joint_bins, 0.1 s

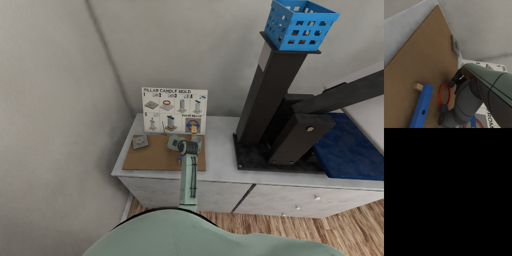R joints 28 7 101 25 -67 -79, 619 -206 23, 34 -42 -84, 78 63 0, 33, tips 20 20 136, 20 93 137, 8 52 86, -14 49 76. Torso joints 597. Base. Camera 99 -34 815, 59 -29 -75, -44 -90 0

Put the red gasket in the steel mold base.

127 130 131 129 123 129 42 128 128 128 128 128 128 128 128 127 128 128 127 128 128 128 128
